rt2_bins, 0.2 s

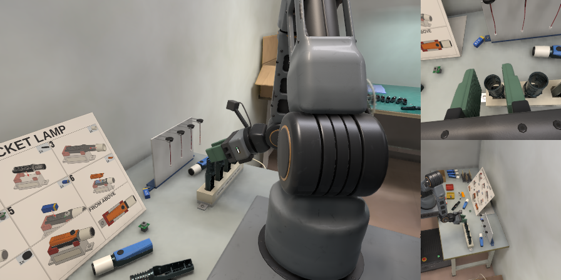R 338 -240 161, 89 7 -45, 7 -100 -2, 30. Base. Camera 47 375 490, 41 -82 -40, -90 -45 0

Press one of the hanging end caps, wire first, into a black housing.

0 137 126 146 137 141 107 173 128 128 128
